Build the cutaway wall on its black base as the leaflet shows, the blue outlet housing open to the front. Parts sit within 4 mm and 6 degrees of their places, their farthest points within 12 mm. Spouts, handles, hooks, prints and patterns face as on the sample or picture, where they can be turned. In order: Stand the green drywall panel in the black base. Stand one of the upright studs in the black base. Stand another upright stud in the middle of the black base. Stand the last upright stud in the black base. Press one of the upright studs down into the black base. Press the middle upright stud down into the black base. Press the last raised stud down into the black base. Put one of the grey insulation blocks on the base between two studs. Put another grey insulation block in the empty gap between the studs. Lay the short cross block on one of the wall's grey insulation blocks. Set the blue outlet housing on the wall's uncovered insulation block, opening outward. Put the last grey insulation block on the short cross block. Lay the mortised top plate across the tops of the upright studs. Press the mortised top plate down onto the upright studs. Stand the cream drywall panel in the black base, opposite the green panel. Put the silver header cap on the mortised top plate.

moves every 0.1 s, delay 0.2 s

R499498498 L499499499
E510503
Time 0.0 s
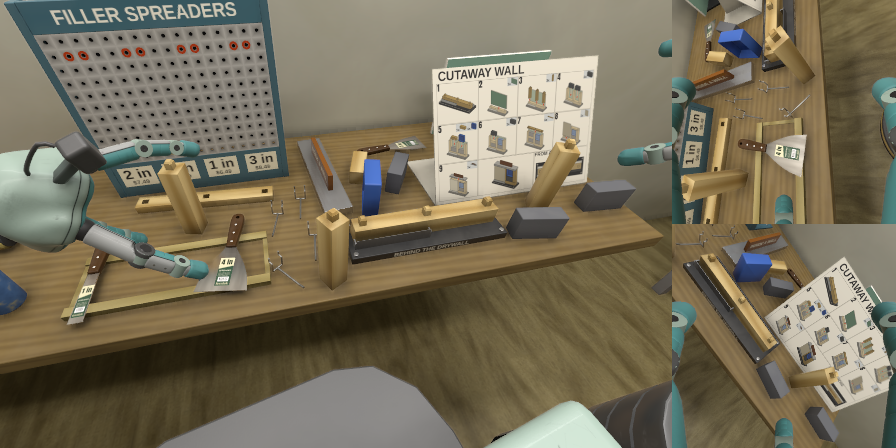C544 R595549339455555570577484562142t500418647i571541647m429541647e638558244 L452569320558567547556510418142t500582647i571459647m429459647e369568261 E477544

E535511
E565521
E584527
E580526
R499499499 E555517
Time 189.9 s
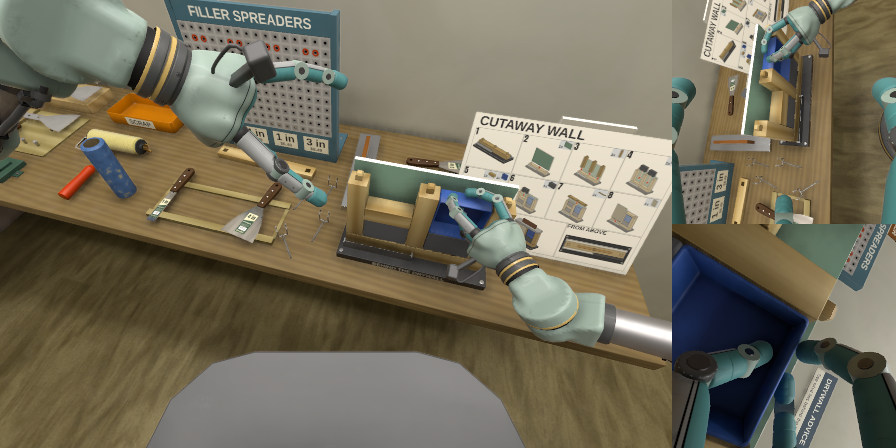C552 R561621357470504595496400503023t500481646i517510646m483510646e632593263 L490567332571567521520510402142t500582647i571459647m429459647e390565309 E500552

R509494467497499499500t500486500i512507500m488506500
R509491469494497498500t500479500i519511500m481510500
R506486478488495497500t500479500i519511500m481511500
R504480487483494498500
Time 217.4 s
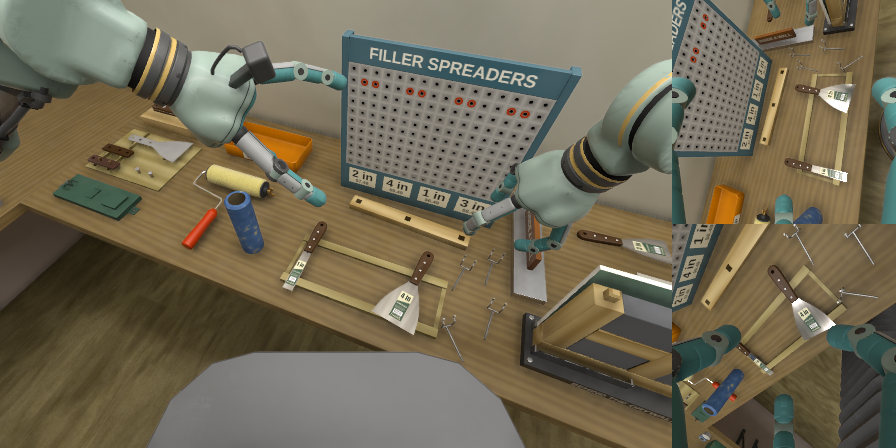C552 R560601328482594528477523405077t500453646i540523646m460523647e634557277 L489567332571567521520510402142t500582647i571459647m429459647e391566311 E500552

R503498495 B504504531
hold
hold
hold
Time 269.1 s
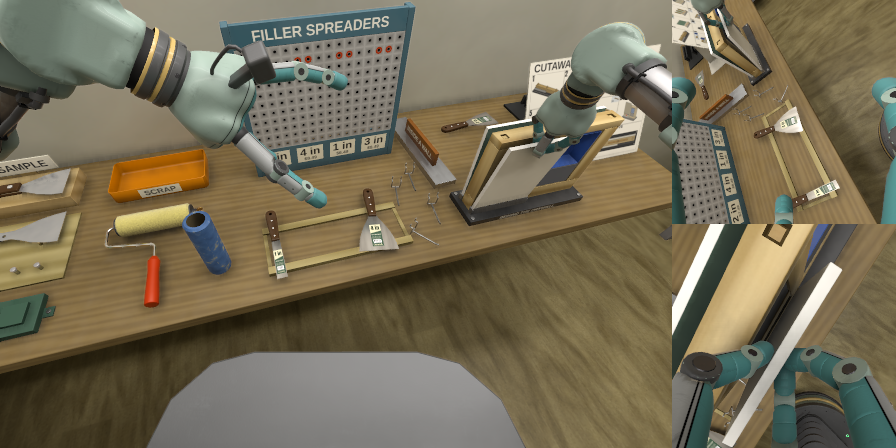C552 R612617391518595526528521406008t500482647i507505645m492505644e611565305 L490567331571567521520510402142t500582647i571459647m429459647e390565308 E500551

R500498497499500500500i505503501
R499498498500500500500t500498499i505502500m496502500
R499497498504500501500t500495499i506503500m494503500e504500496
R500496497510500502500e515502486
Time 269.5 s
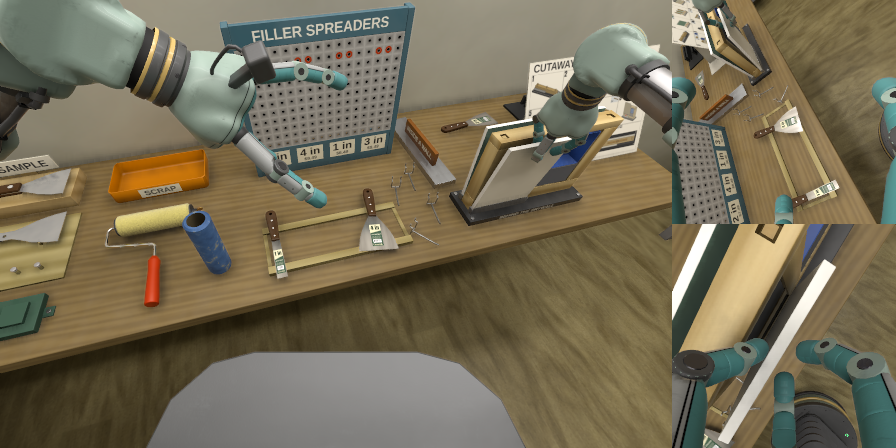C552 R612617391518595526528521406025t500477647i517510647m483510647e612565305 L490567332571567521520510402142t500582647i571459647m429459647e390566309 E500552

R501496495514500503500i503502500
R501496495516500504500t500501500
R500496495516500505500
R500496496516500505500t500504500
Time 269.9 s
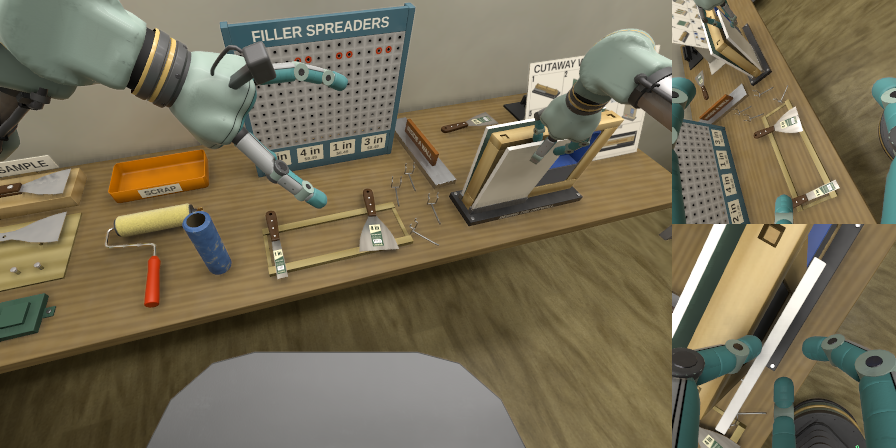C552 R612616390516592535527530409037t500471647i522513647m478513647e616565301 L490567331571567521520510402142t500582647i571459647m429459647e390566309 E500551

R498497501515500504500
R496498507513500503500t500501500
R495498511511500503500
R495498513509500503500
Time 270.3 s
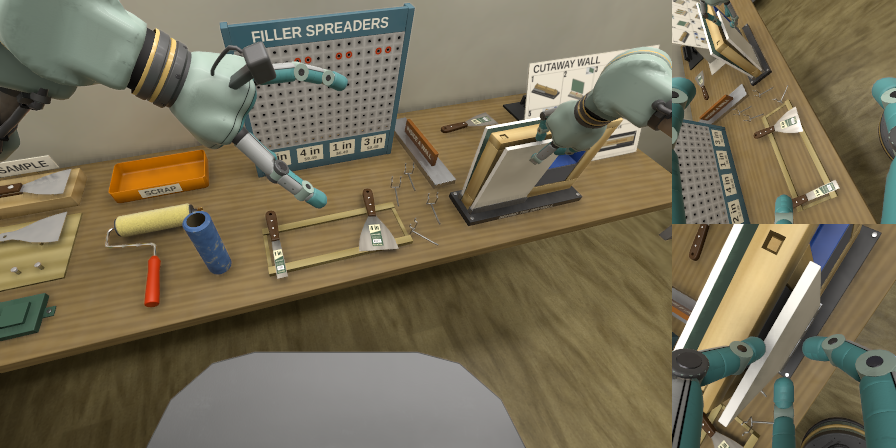C552 R612615391512586550525546415035t500474647i522513647m477513647e623568294 L490567332571567521520510402142t500582647i571459647m429459647e390566309 E500552

R495499513507500502500
R496498511
R497492505
R499485497
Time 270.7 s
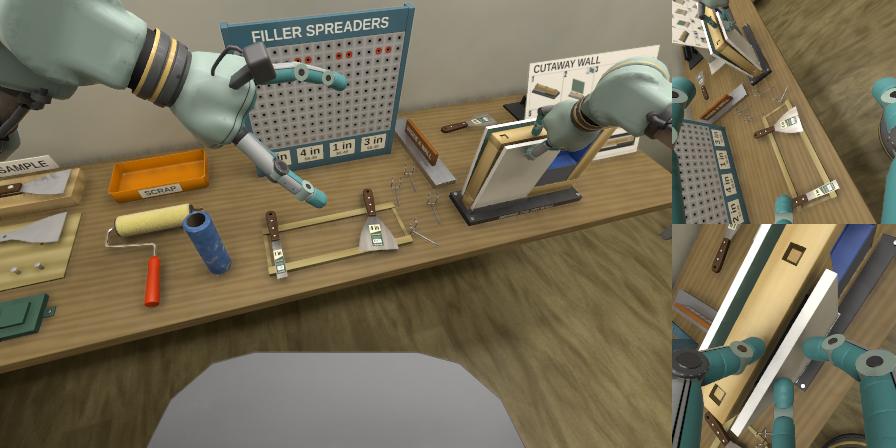C552 R611615395510581558524554419035t500474647i522513647m477513647e623570292 L490567332571567521520510402142t500582647i571459647m429459647e390566309 E500551

R500479492
R502478489
R501483491
hold
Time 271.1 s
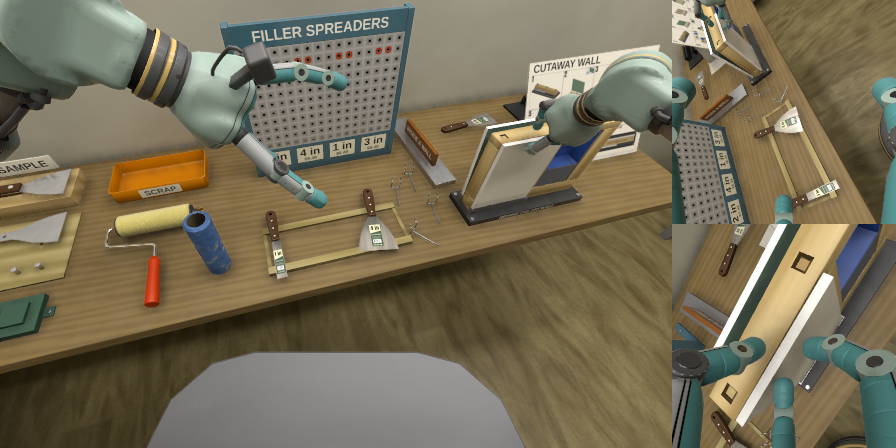C552 R611612395510580559524555420035t500474647i522513647m477513647e623569292 L490567332571567521520510402142t500582647i571459647m429459647e390566309 E500551

hold
hold
hold
hold
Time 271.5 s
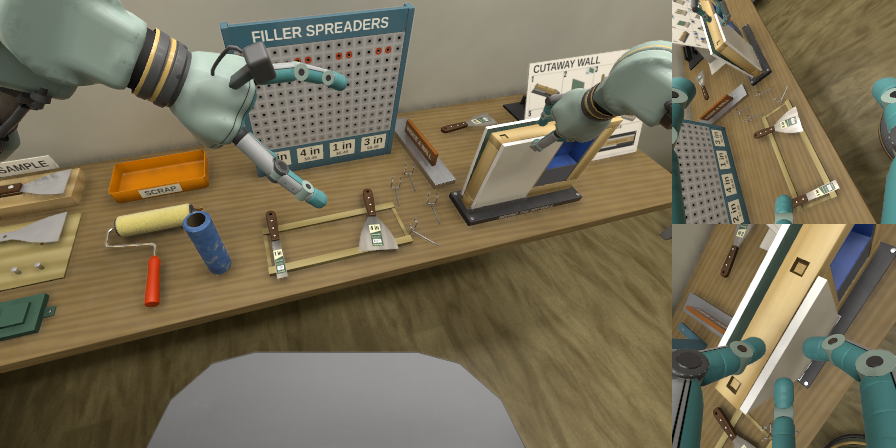C552 R611609394509580559524555420035t500474647i522513647m477513647e625568291 L490567332571567521520510402142t500582647i571459647m429459647e390566309 E500552

R500485494
R500475488501500501500
R491473477504501504500
R479481466507502509500
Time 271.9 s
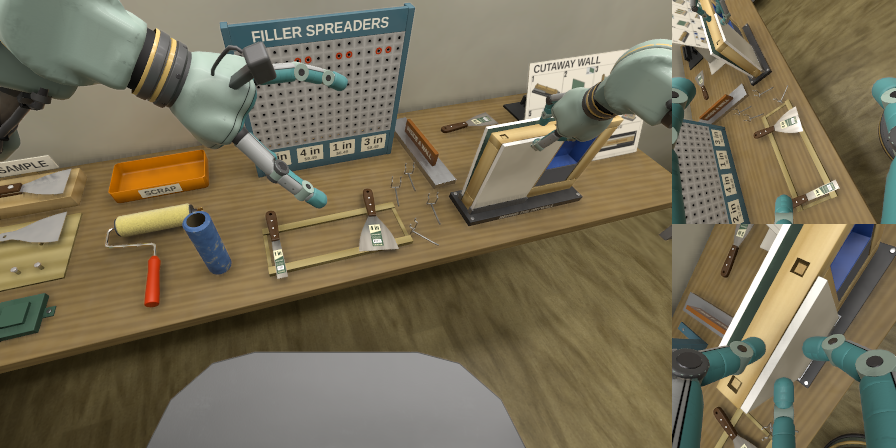C552 R611607393510580559524555420035t500474647i522513647m477513647e625567291 L490567332571567521520510402142t500582647i571459647m429459647e390566309 E500552

R466491456511503512500
R458498451513503515500
R455500450515502515500
R455500452517501513500
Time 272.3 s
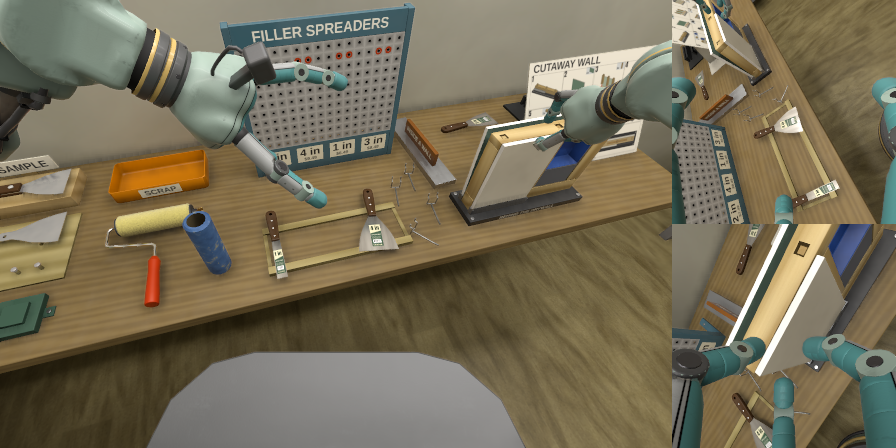C552 R605602384504576565517563424035t500474647i522513647m477513647e630566283 L490567332571567521520510402142t500582647i571459647m429459647e390566309 E500551

R459498458519500510500
R464496465519499508500
R472494474517499505500
R479494481514498504500
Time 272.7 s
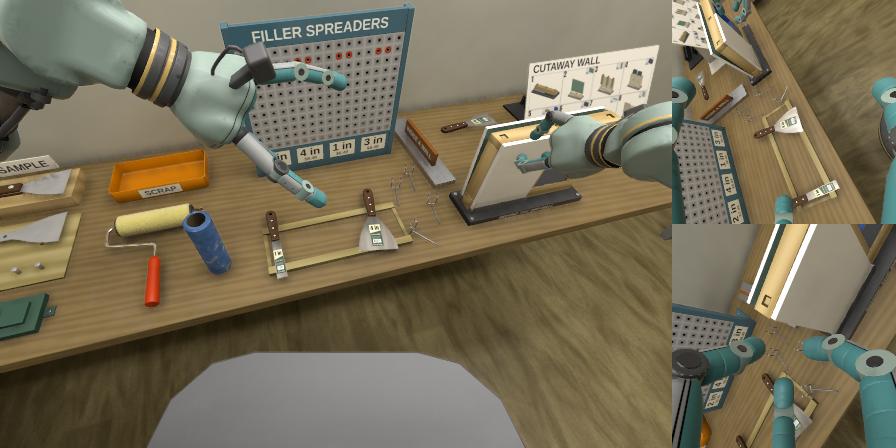C552 R592602371497563578507578437035t500474647i522513647m477513647e637568271 L490567332571567521520510402142t500582647i571459647m429459647e390566309 E500552

R487495488
R493496493505499501500
hold
hold
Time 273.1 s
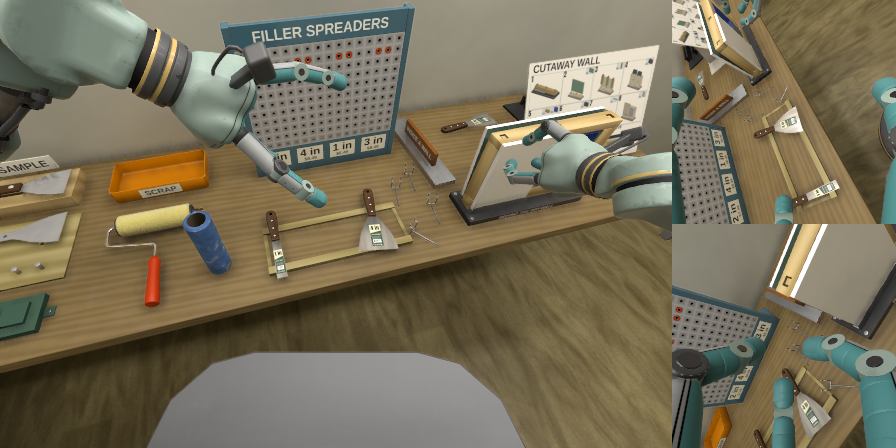C552 R586600365493551586504586449035t500474647i522513647m477513647e639570265 L490567332571567521520510402142t500582647i571459647m429459647e390566309 E500552

hold
hold
B503497496
B512490484
B523480467
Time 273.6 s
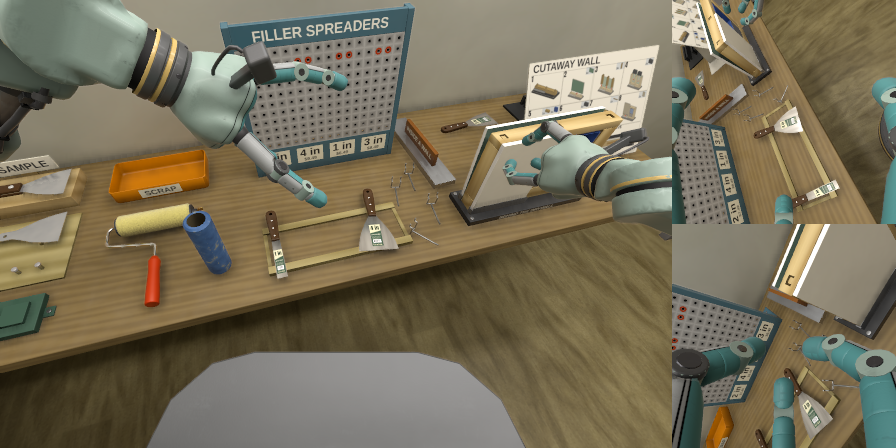C552 R585600365493550586504587450035t500474647i522513647m477513647e639570264 L490567332571567521520510402142t500582647i571459647m429459647e390566309 E500552

B533470452
B540463443
B542461440
B539465445
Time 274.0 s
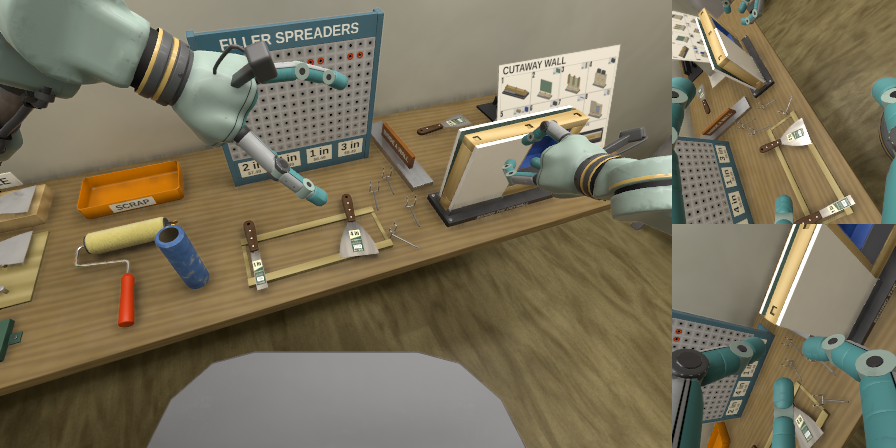C551 R586599366493550586505587450035t500474647i522513647m477513647e642570267 L491567333572566522520511403142t500582647i571459647m429459647e393566312 E500552

B531472455
B520482470
B509492486
B508496490
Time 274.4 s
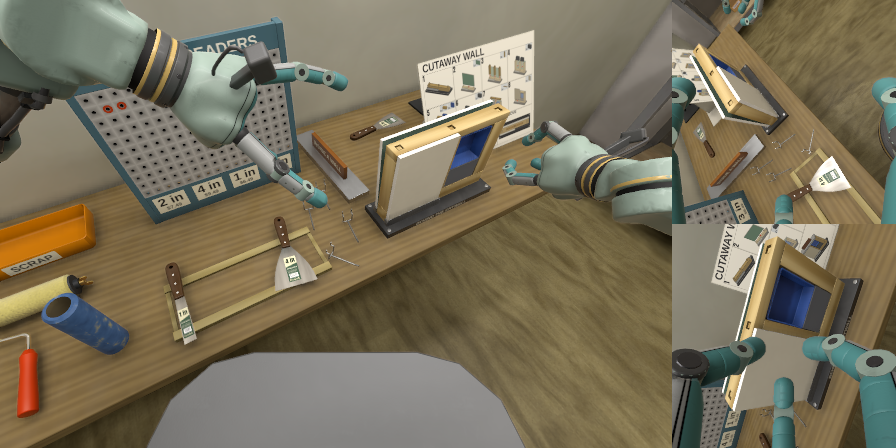C552 R585601364493551586503586449035t500474647i522513647m477513647e637569261 L489568331571567521520510402142t500582647i571459647m429459647e387565306 E500551

B517492480
B529485465
B539479454
B545476448
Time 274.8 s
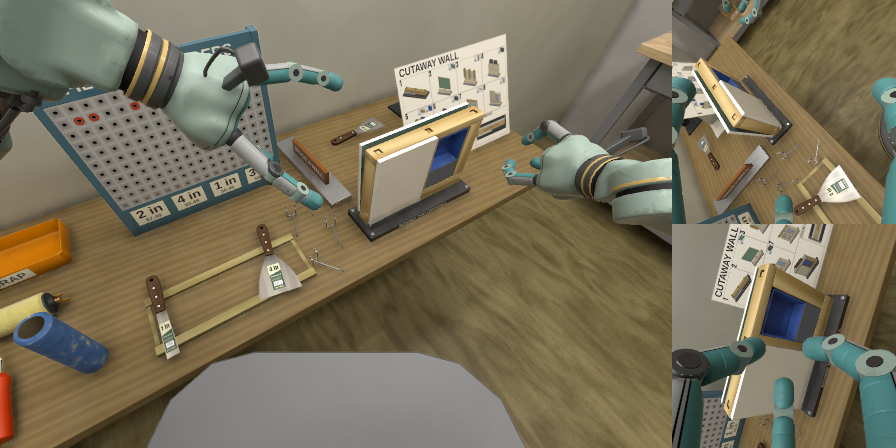C551 R585598365493549587505587451035t500474647i522513647m477513647e641570267 L489566332572566522520511403142t500582647i571459647m429459647e391566312 E500552

B546475446
B543477449
B535481457
B525487469
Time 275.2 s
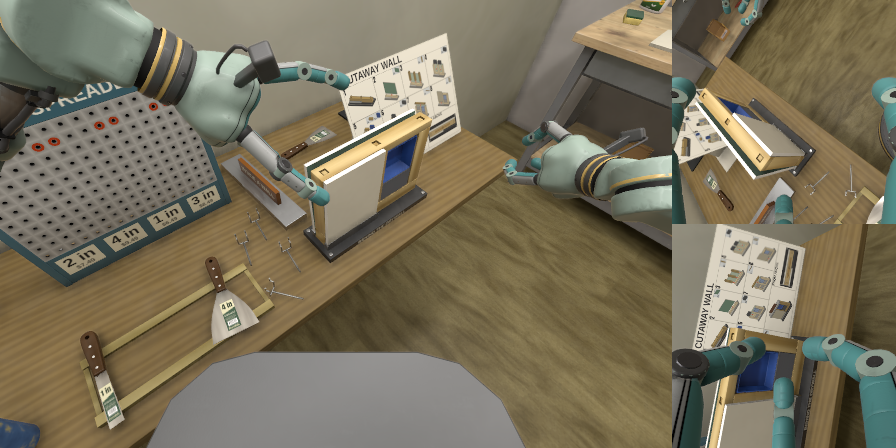C552 R586601365493551586504586449035t500474647i522513647m477513647e638570263 L490568333571567521520510402142t500582647i571459647m429459647e390566308 E500551

B513493484
hold
hold
R498499499
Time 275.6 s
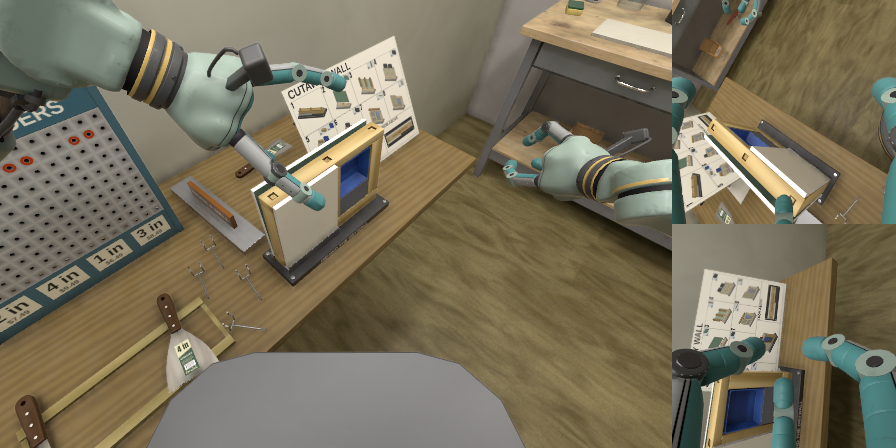C552 R584600363493550586504586450035t500474647i522513647m477513647e638569262 L489567330571567521520510402142t500582647i571459647m429459647e388565307 E500551

hold
hold
hold
hold
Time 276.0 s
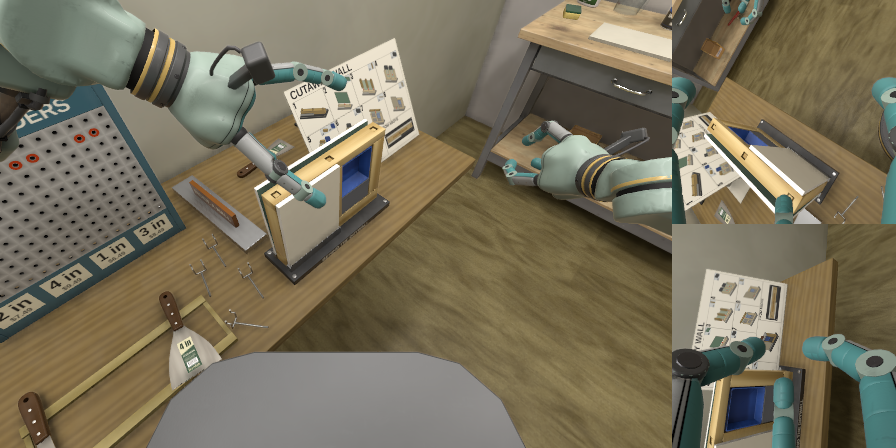C551 R585600365493550586504587450035t500474647i522513647m477513647e640570265 L490567332571567522520510403142t500582647i571459647m429459647e390566310 E500552

hold
hold
hold
hold
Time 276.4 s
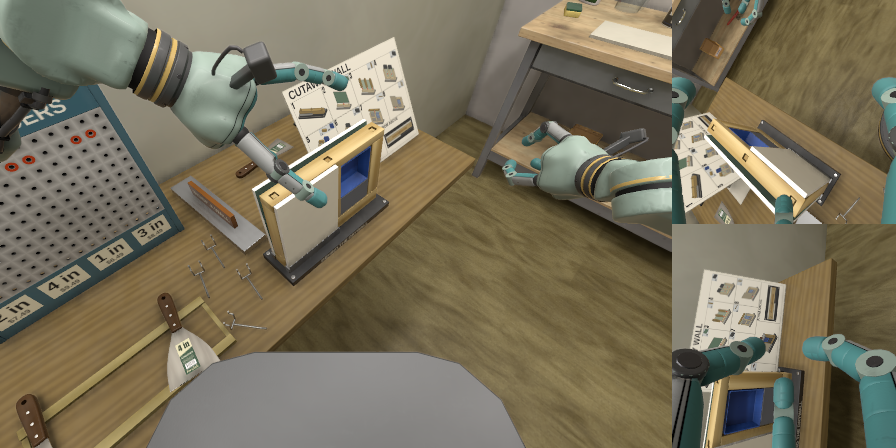C552 R585600365493550586504586450035t500474647i522513647m477513647e639570264 L490567332571567521520510402142t500582647i571459647m429459647e390566309 E500551

hold
hold
hold
hold
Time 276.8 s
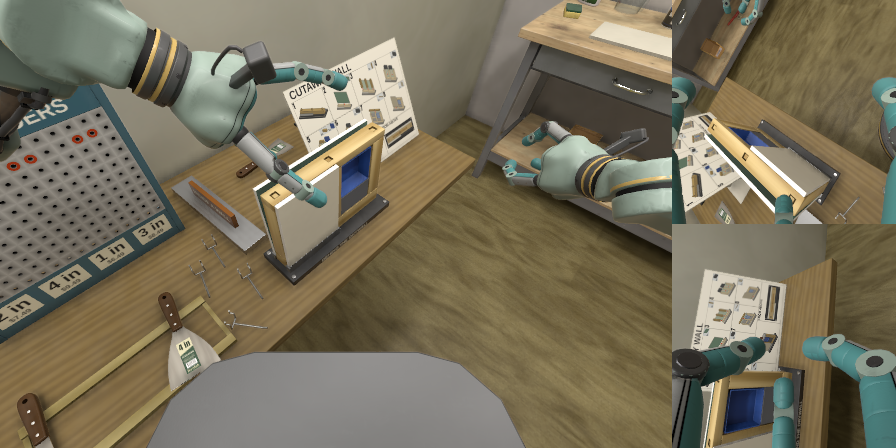C552 R585600365493550586504586450035t500474647i522513647m477513647e639570264 L490567332571567521520510403142t500582647i571459647m429459647e390566309 E500552

L500498497499500499500
L501497496498500498500
L504496495497501496500e498501499
L506495493495501494500e497500498
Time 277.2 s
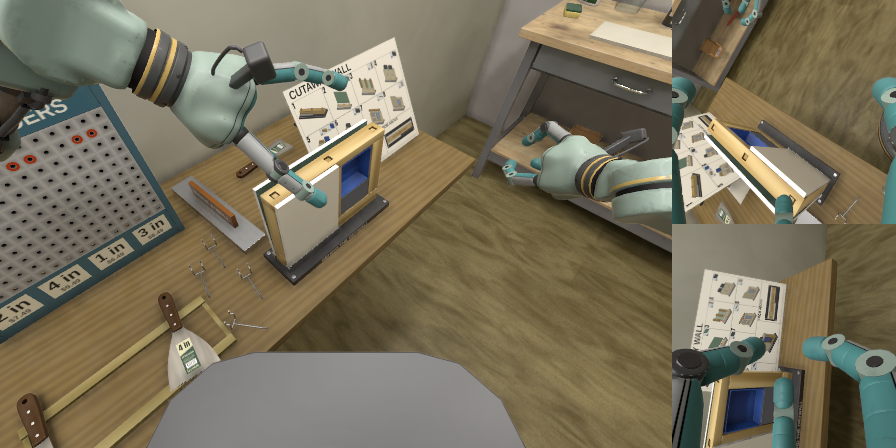C552 R585600365493550586504586450035t500474647i522513647m477513647e639570264 L490567332572567521520510402142t500582647i571459647m429459647e390566309 E500552

L508493491493501492500e497501498
L510491489491501490500e498500498
L511489487488501488500e499500498
L513486486486500486500e496501497
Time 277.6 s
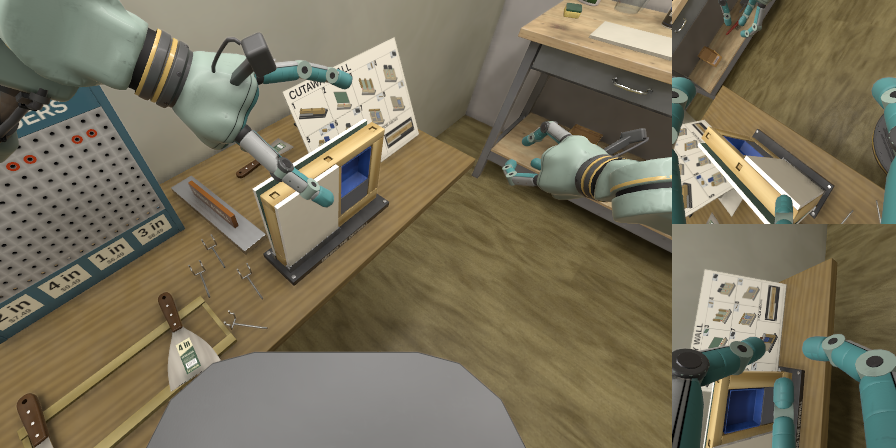C552 R585600365493550586504586450035t500474647i522513647m477513647e639570264 L492566330576563517519503402142t500582647i571459647m429459647e389566309 E500551

L514483485484500484500e497501497
L515479485481500482500e496503497
L514475485478499481500e496503497
L514471486475499479500e497502497
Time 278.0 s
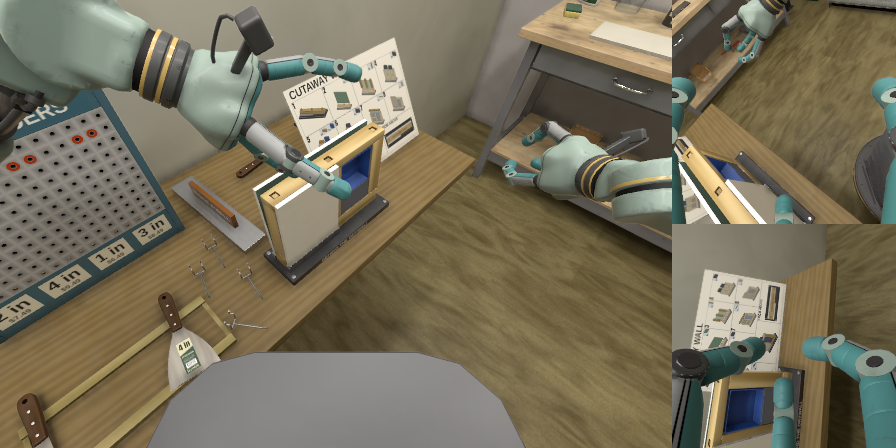C552 R585600365493550586504586450035t500474647i522513647m477513647e639570264 L497562326584553508518486403142t500582647i571459647m429459647e388566308 E500552

L512467489472498477500e496502496
L510462492470497475500e495501495
L508459497467495474500e495502495
L504455504464494473500e495502495
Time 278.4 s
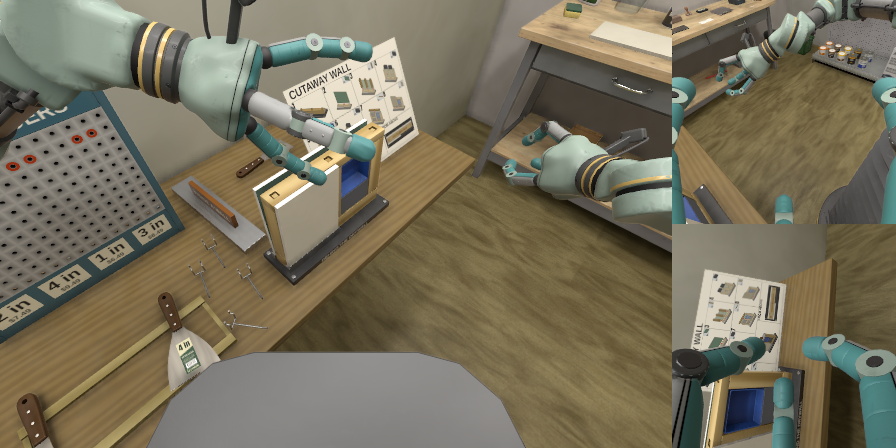C552 R585600365493550586504586450035t500474647i522513647m477513647e639570264 L501552322594534497513457411142t500582647i571459647m429459647e387566307 E500551

L500454511461493472500e493503494
L495453520458492470500e494503494
L490454529456490470500e494502494
L484457539454489469500e494503494
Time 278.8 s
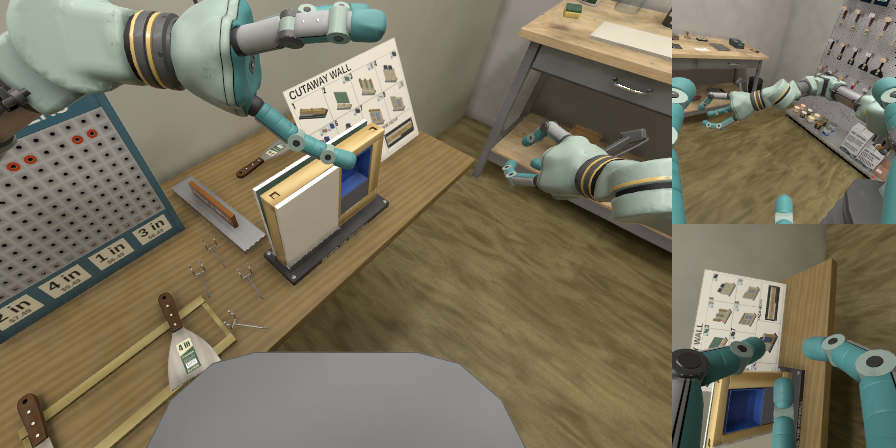C552 R585600365493550586504586450035t500474647i522513647m477513647e639570264 L503538323600505496501424435142t500582647i571459647m429459647e385566305 E500551

L478462549452487469500
L472470557451486468500
L466480564450484468500
L459491569450482468500
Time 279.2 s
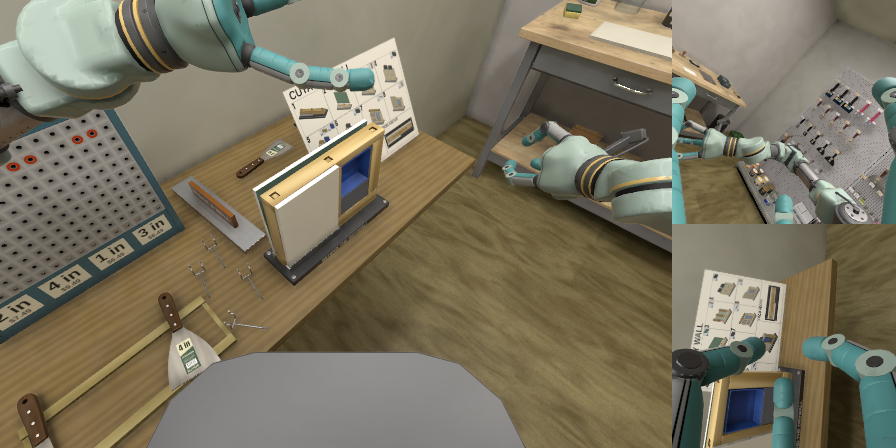C552 R585600365493550586504586450035t500474647i522513647m477513647e639570264 L499525336596475513478405477142t500582647i571459647m429459647e382566303 E500551

L456500569451482469500
L457504562454482470500e497500497
L460509554456483471500
L463514545458483473500
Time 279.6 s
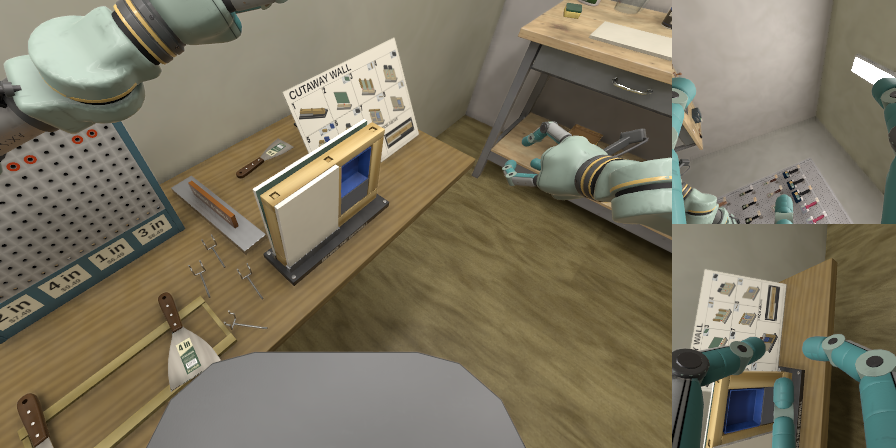C552 R585600365493550586504586450035t500474647i522513647m477513647e639570264 L487521358579461547447417520142t500582647i571459647m429459647e380566301 E500552

L466522539459483475500
L467528533461483477500
L469535527462482480500e501493503
L470539521464482483500
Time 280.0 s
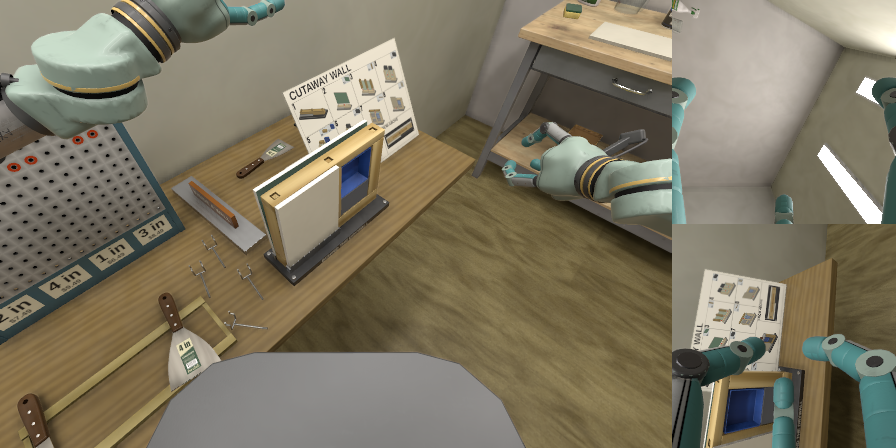C552 R585601365493550586504586450035t500474647i522513647m477513647e639570264 L475526374558469576422451539142t500582647i571459647m429459647e380566300 E500551

L471542515465482486500
L471544509468482488500
L473545503470483491500
L474544498472483493500
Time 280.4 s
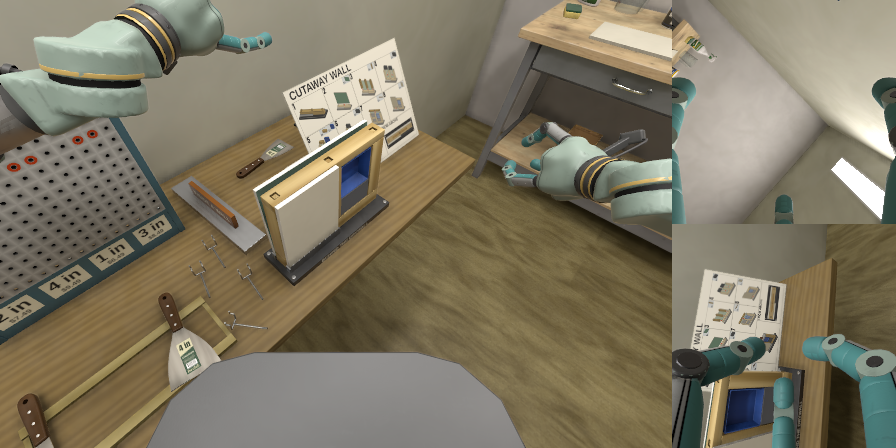C552 R585601365493550586504586450035t500474647i522513647m477513647e639570264 L465539382538493592409482537142t500582647i571459647m429459647e380564301 E500552

L476541494474484495500
L477538491476485497500
L479534489479487499500
L481530487481488500500
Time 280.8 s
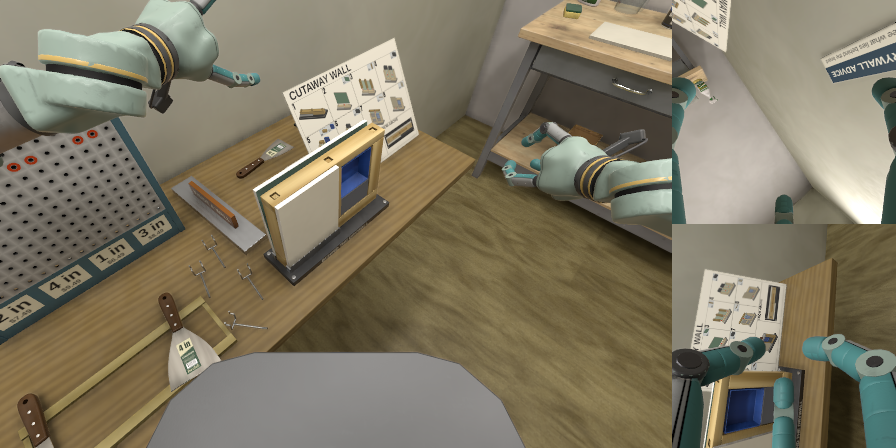C552 R585600365493550586504586450035t500474647i522513647m477513647e639570264 L457554382522519596403498523142t500582647i571459647m429459647e381563302 E500552

L482526487484489501500
L484522487486490501500
L486518488488492502500
L488514489490493502500
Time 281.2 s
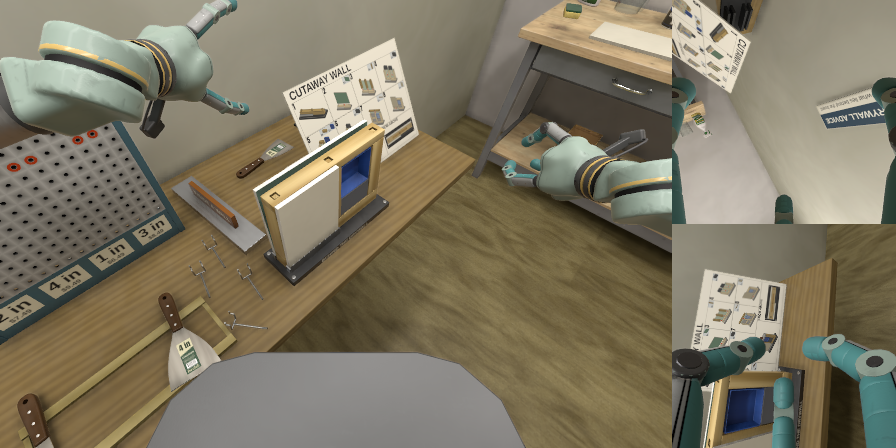C552 R585600365493550586504586450035t500474647i522513647m477513647e639570264 L451564378510538592401502510142t500582647i571459647m429459647e381561302 E500552

L490511490492495502500
L493508492494496501500
L495505494496497501500
L496502496
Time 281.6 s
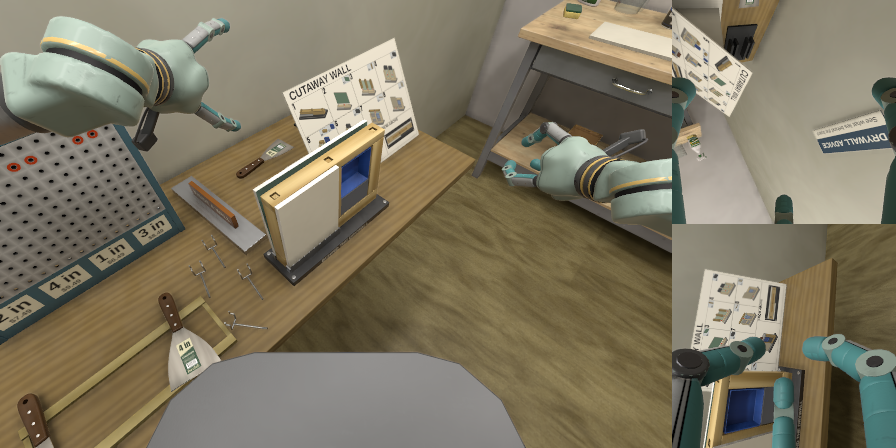C552 R585601365493550586504586450035t500474647i522513647m477513647e639570264 L447570375503547588400501503142t500582647i571459647m429459647e381559302 E500552

hold
hold
L499499498
hold
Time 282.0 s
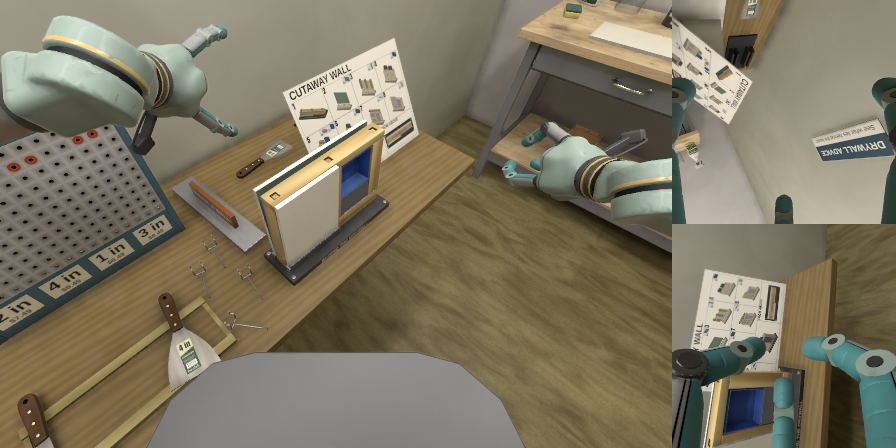C552 R585601365493550586504586450035t500474647i522513647m477513647e639570264 L446571374501550587400500501142t500582647i571459647m429459647e381558302 E500552

hold
hold
hold
L499498498
L499498497
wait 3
L499500499499500500500t500499500i499500500m501500500
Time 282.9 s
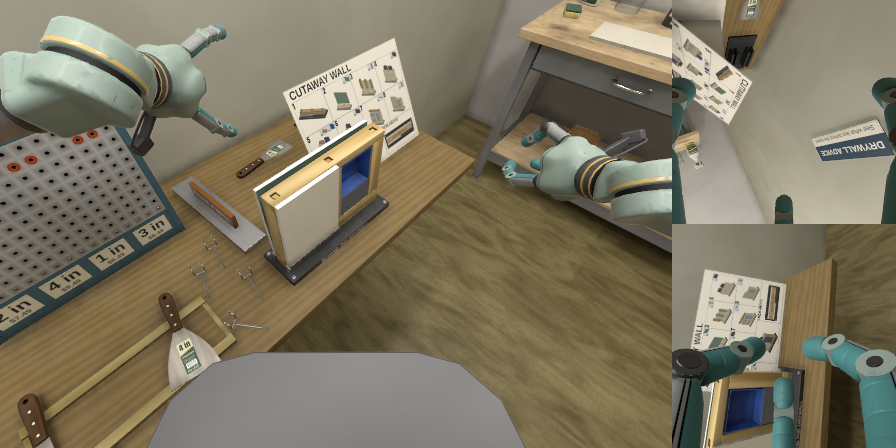C552 R585600365493550586504586450035t500474647i522513647m477513647e639570264 L446571374501550587400500501142t500582647i571459647m429459647e380558302 E500552

L497508501495498498500t500491500i492505500m508505500
L495519504491496496500t500488500i490506500m510506500
L492533508486492494500t500489500i490506500m510506500
L489545512483490493500t500492500i491505500m509505500
L486555515482487493500t500494500i490506500m510506500
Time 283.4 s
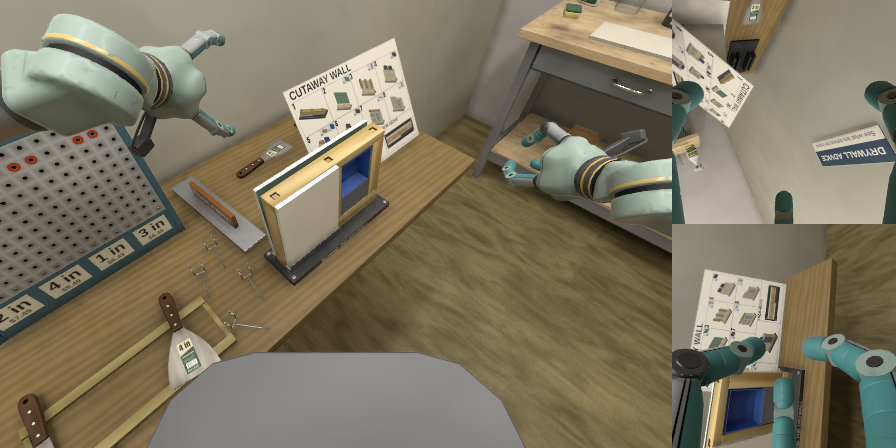C552 R585600365493550586504586450035t500474647i522513647m477513647e639570264 L445573374500553585400501499132t500574647i564463647m436463647e381558302 E500552

L484562517483485494500t500495500i490506500m510506500
L482566518485483496500t500495500i490505500m509505500
L482568519486482497500t500493500i490506500m510506500
L481568518488481499500t500492500i490506500m510506500
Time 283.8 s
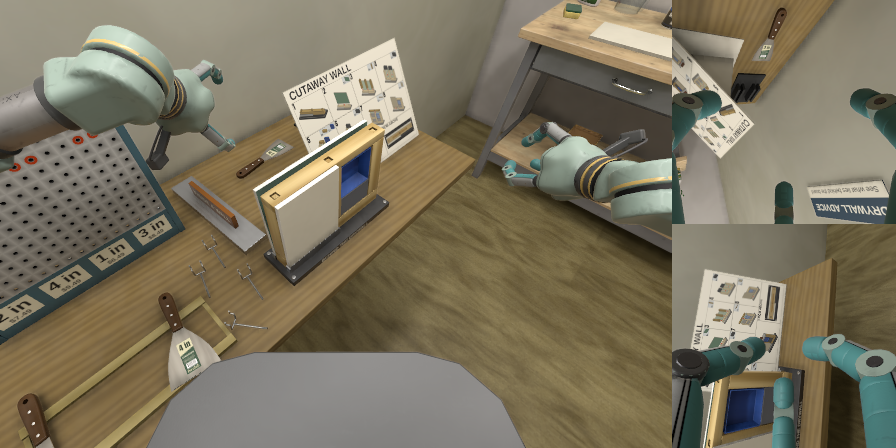C552 R585601365493550586504586450035t500474647i522513647m477513647e639570264 L441589379495568573401507486108t500565647i553470647m447470647e383563304 E500552

L480568518489480500500t500492500i490506500m510506500
L480568517490479501500t500492500i490506500m510506500
L480568516490478500500t500491500i490506500m511506500
L480567514491478499500t500491500i489506500m511506500
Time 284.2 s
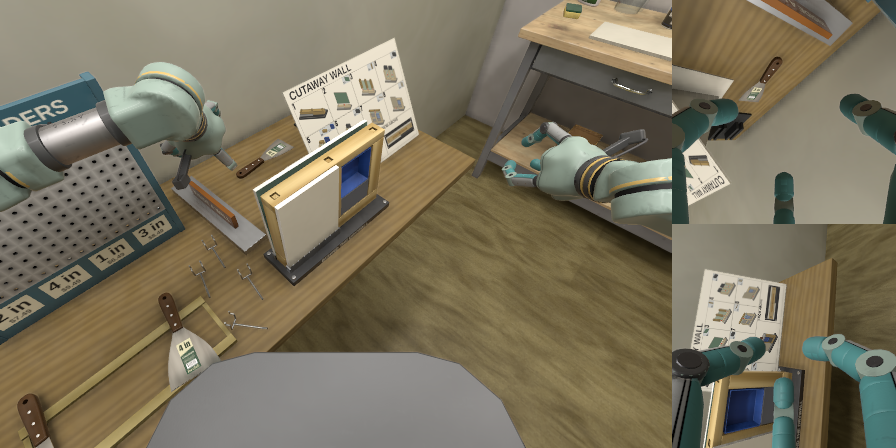C552 R585600365493550586504586450035t500474647i522513647m477513647e639570264 L435611384483578561406506466085t500556647i541476647m459476647e389571307 E500552

L481564513491477498500t500489500i489506500m511506500
L483558511492477497500t500488500i495503500m505503500
L485552509493478496500t500488500i496503500m504503500
L488542506495481496500t500488500
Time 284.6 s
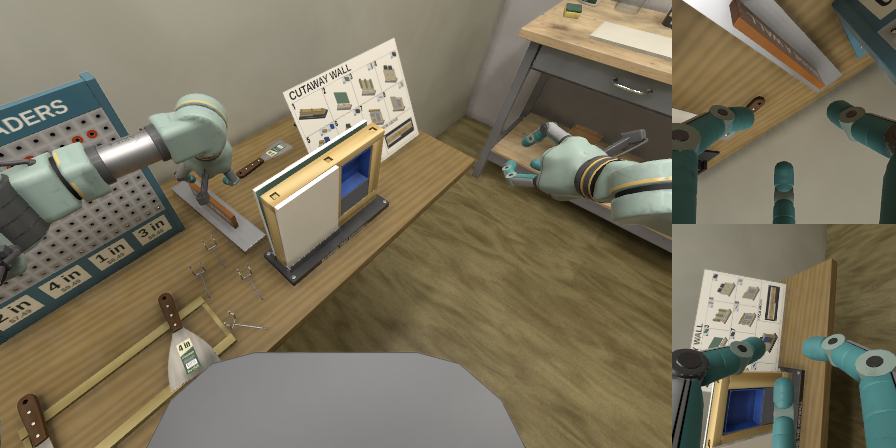C552 R585601365493550586504586450035t500474647i522513647m477513647e639570264 L429632389471584546417501444059t500545647i529483647m471483647e397579311 E500552

L491532504496485496500t500492498i487507496m513507496
L494520502498490498500t500497500i499500500m501500500
Lt500498500i501499500m499499500
hold
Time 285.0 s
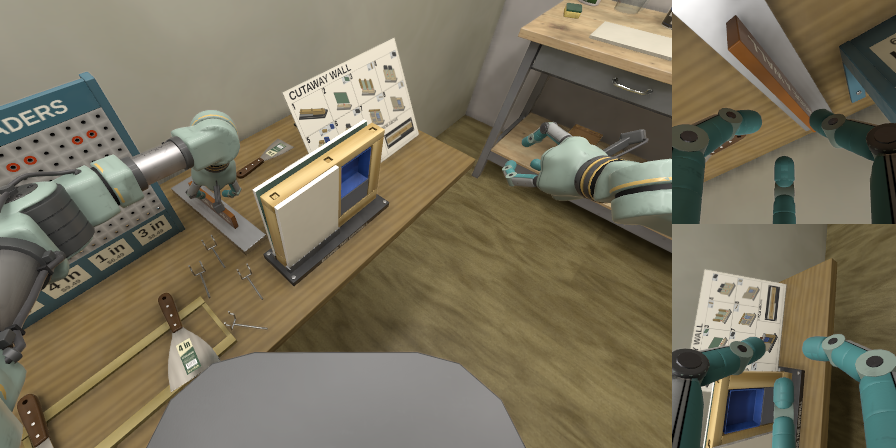C552 R585601365493550586504586450035t500474647i522513647m477513647e639570264 L425647392465588533431500428041t500531647i524487647m476487647e406585314 E500552

hold
hold
hold
L495507502500500499500t500498499i498501499m502501499
L492516505t500493498i492505497m508505497
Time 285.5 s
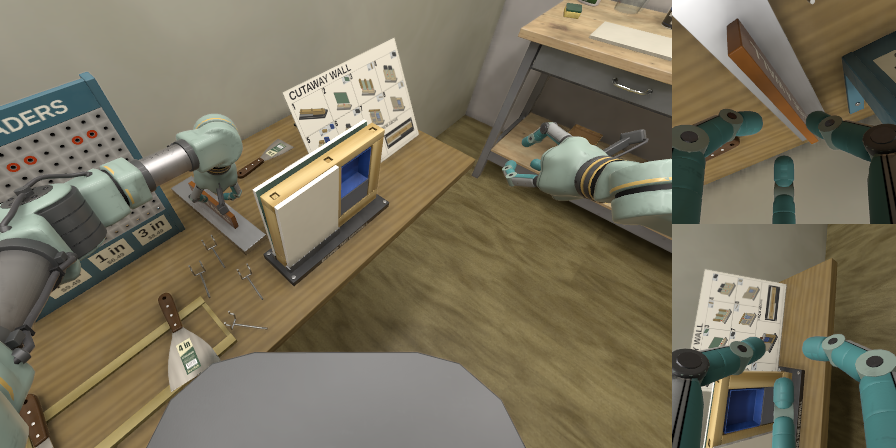C552 R585600365493550586504586450035t500474647i522513647m477513647e639570264 L424650392464588531434500425041t500529647i525486646m475486646e408586314 E500552

L488524508t500497499i497502499m503502499
L487527508t500494498i492505497m508505497
L488524508t500502501i503498502m497498502
L490521506
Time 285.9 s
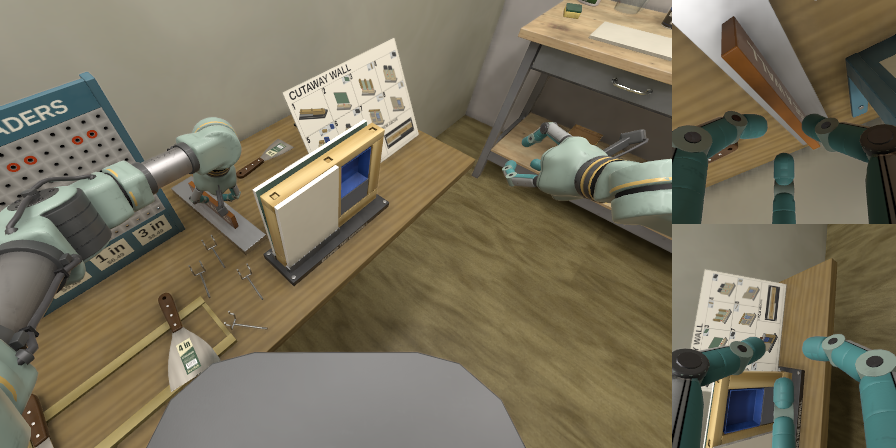C552 R585601365493550586504586450035t500474647i522513647m477513647e639570264 L423654394465589530434500424031t500524645i520489645m480489645e410588315 E500552

L491517505
L493515504t500502501
L494510502
hold
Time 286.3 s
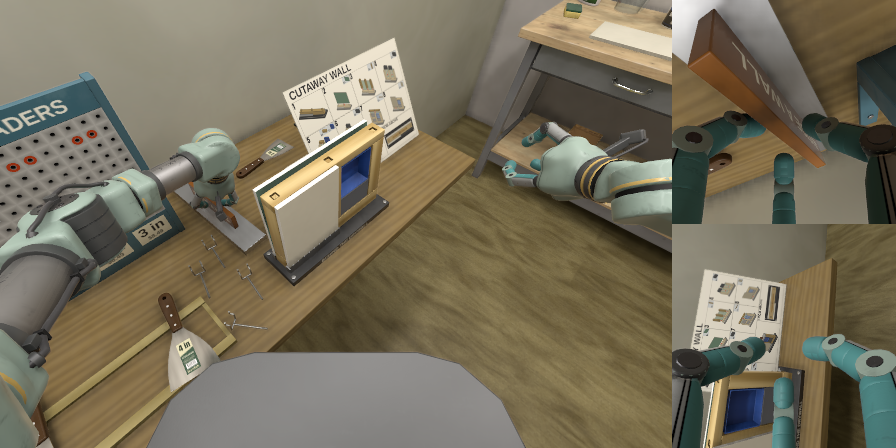C552 R585601365493550586504586450035t500474647i522513647m477513647e639570264 L419662396465589530434500425035t500526646i522487646m478487646e414591315 E500551

hold
L499499499t500496500i496502500m504502500
Lt500495500
Lt500495500i496503500m504503500
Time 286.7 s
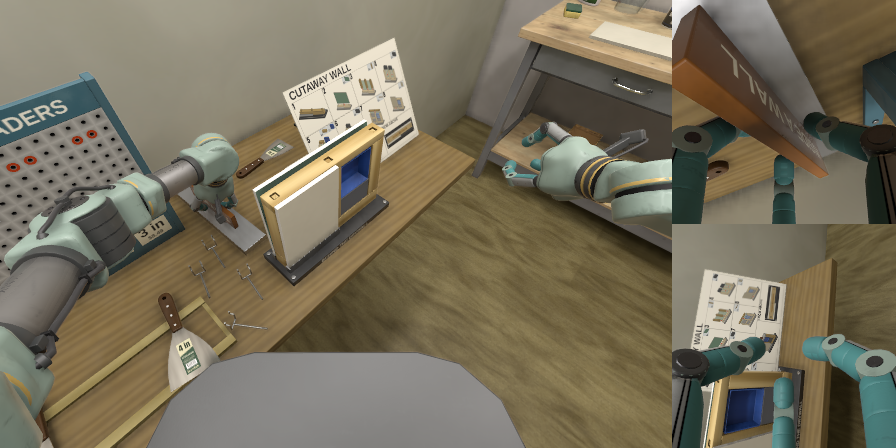C552 R585601365493550586504586450035t500474647i522513647m477513647e639570264 L418664397465589531434500425037t500527647i523487647m477487647e415592315 E500552

Lt500495500i496503500m504503500
Lt500495500i496503500m504503500
Lt500495500i495502500m505502500
Lt500495500i495502500m505502500
